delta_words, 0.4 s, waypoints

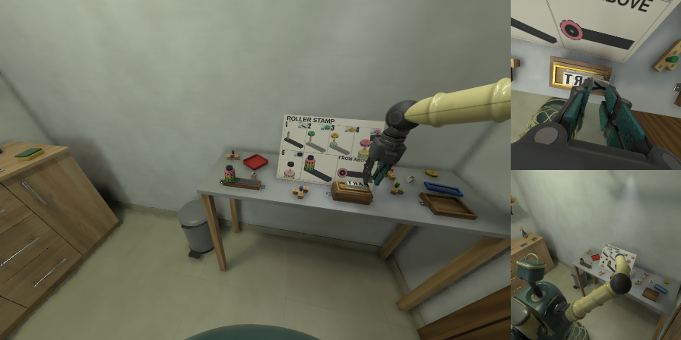R 433 390 501, 1 100 4, 95 0 -30, 24. Camera 1316, 0 58 81, 100 0 0

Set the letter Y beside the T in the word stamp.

R left 44 up 2 away 14 cw 34 tipright 2 close 8
